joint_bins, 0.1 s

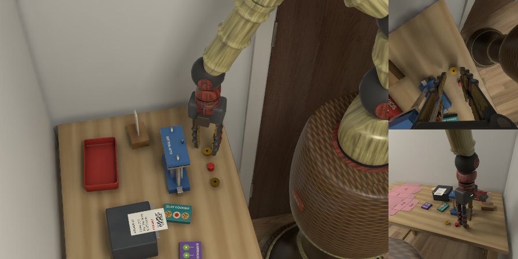R joints 31 5 44 108 0 23 -87, 389 -212 53, 0 1 -100, -83 56 1, 38. Torso joints 249. Camera 749 713 1359, -21 -59 -78, -95 32 0

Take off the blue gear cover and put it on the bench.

126 123 123 128 129 137 165 140 128
